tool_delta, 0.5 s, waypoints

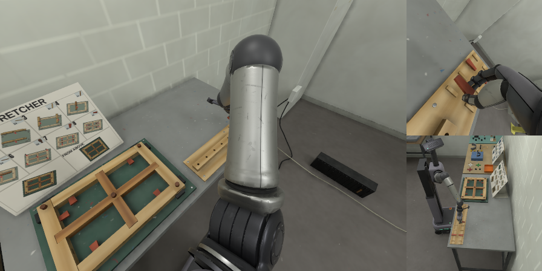R 146 519 563, 1 100 0, 72 0 69, 16, tips 12 25 105, 19 54 106, 5 55 105, -9 35 47. Base. Head -56 48. Camera 588, 0 75 67, 100 0 0

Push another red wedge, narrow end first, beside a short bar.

R522294500498488469485t501509497i499495499m500495498r500500500 B500500500
